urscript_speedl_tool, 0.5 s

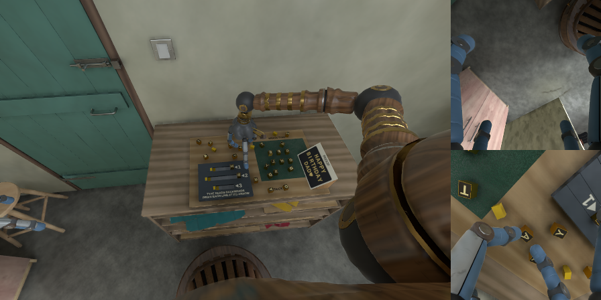R 83 785 583, 0 100 0, -99 0 -12, 27, tips 0 -23 179, 143 0 160, 0 23 179, -146 0 158. L -624 547 91, 0 100 0, 96 0 28, 195, tips 0 110 179, 110 0 179, 0 -110 179, -110 0 179. Base. Head -16 55. Camera 847, 0 82 57, 100 0 0

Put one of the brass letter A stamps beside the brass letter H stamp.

speedl(in_tool([-0.001, 0.000, 0.020, 0.00, 0.00, 0.00]), a=5) # right
rq_move(220) # right
set_thumb([0.000, 0.002, 0.001]) # right
set_index([0.002, 0.000, -0.002]) # right
set_middle([0.000, -0.005, -0.001]) # right
set_ring([0.000, 0.000, 0.000]) # right
speedl(in_tool([0.000, 0.000, 0.000, 0.00, 0.00, 0.00]), a=5) # left
rq_move(0) # left
set_thumb([0.000, 0.000, 0.000]) # left
set_index([0.000, 0.000, 0.000]) # left
set_middle([0.000, 0.000, 0.000]) # left
set_ring([0.000, 0.000, 0.000]) # left
set_base([0.000, 0.000, 0.000])
set_head([0.00, 0.00])
